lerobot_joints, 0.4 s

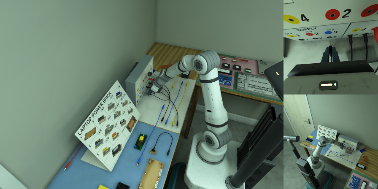R joints 38 23 116 47 24 -77, 539 -285 39, 50 -1 -87, -3 -100 -1, 9. Torso joints 411. Base. Camera 225 673 965, 27 -68 -68, -94 -35 -1
{"j1.pos": 37.6, "j2.pos": 22.7, "j3.pos": 115.6, "j4.pos": 47.3, "j5.pos": 24.1, "j6.pos": -76.7, "grip.pos": 9, "t1.pos": 410.6, "forward.pos": 0.0, "left.pos": 0.0, "turn_left.pos": 0.0}

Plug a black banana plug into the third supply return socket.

{"j1.pos": 37.3, "j2.pos": 23.0, "j3.pos": 115.2, "j4.pos": 47.1, "j5.pos": 23.7, "j6.pos": -75.8, "grip.pos": 0, "t1.pos": 410.6, "forward.pos": 0.0, "left.pos": 0.0, "turn_left.pos": 0.0}
